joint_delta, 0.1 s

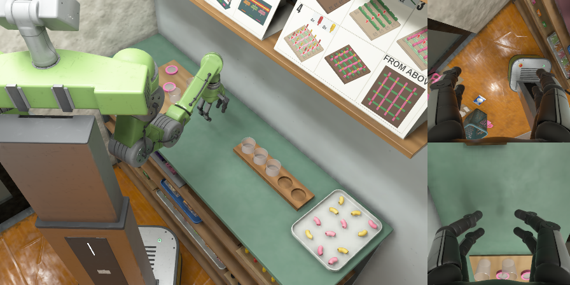R joints 32 -26 79 60 120 146 -42, 399 -398 97, -1 -1 -100, -66 76 0, 56, tips 18 -36 147, 18 36 147, -18 36 147, -18 -36 147. L joints 36 -38 63 90 64 -152 118, 316 369 67, 0 0 -100, 0 -100 0, 126, tips 18 74 147, 18 -74 147, -18 -74 147, -18 74 147. Torso joints 728. Base. Camera -760 -451 1333, 63 3 -78, 3 -100 -1

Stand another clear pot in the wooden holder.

R404554466477514492605499i500500500m500500500r500500500 L501503494501497504496500 T502 B500500500
